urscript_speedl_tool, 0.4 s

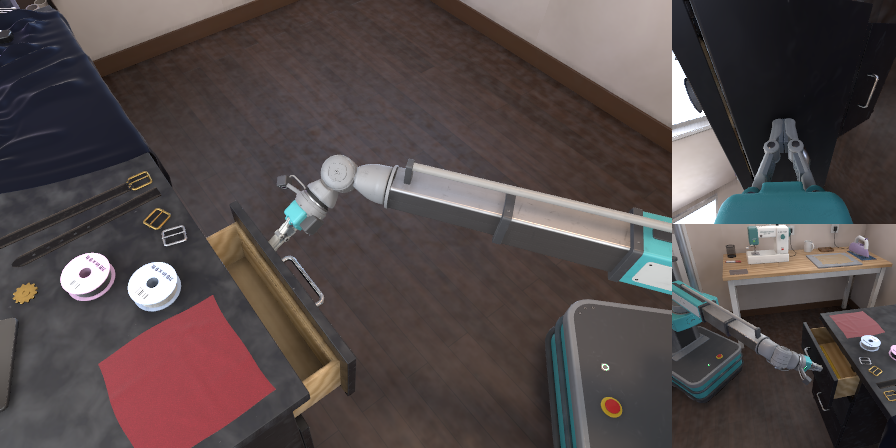R -142 800 532, -70 51 -49, 42 86 29, 0. Camera 905, -2 81 59, 100 2 0

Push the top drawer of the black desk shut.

speedl(in_tool([0.000, -0.085, 0.143, 0.00, 0.00, 0.00]), a=5)
rq_move(253)
